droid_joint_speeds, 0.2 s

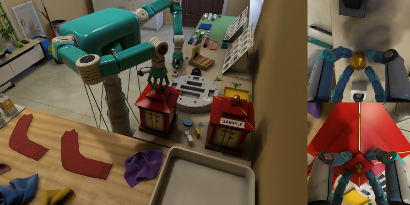R joints 91 35 -69 88 94 -94 -37, 472 -76 266, 1 0 -100, -31 95 0, 35, tips 0 -24 123, 25 0 122, 0 25 123, -24 0 123. L joints 44 102 -93 128 -116 42 116, 226 473 28, 1 0 -100, 35 94 1, 32, tips 0 23 123, 24 0 123, 0 -22 123, -25 0 123. Torso joints 449. Base. Camera 967 -697 872, -49 57 -66, 78 63 -2

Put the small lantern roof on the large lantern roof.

[0.00, 0.00, 0.00, 0.00, 0.00, 0.00, 0.00, 0.62, 0.000, -0.029, 0.000, 0.022, 0.000, 0.005, 0.000, 0.028, -0.001, -0.031, 0.000, 0.000, 0.00, 0.00, 0.00, 0.00, 0.00, 0.00, 0.00, 0.82, 0.000, -0.014, 0.000, -0.013, 0.000, 0.000, 0.000, 0.008, 0.001, 0.010, 0.000, 0.000, 0.000, 0.000, 0.000, 0.00]
